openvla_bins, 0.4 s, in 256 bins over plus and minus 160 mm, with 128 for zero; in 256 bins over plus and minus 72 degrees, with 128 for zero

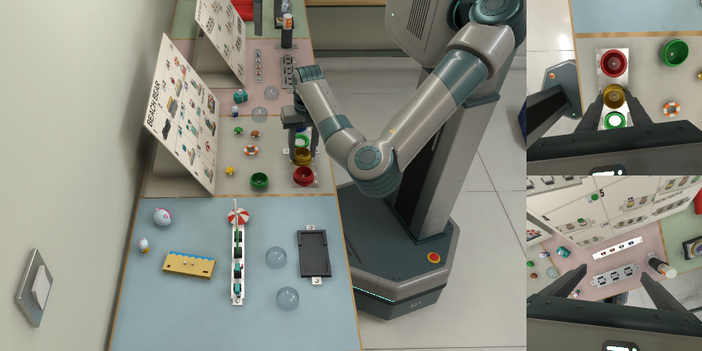R 16 -514 1713, -1 70 71, 46 -63 62, 128. L 114 -66 1495, -1 69 72, -99 11 -11, 51. Base. Camera 1061, 1 -69 -72

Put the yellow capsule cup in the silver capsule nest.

128 128 128 128 128 128 255 128 129 129 128 128 128 96 128 128 128
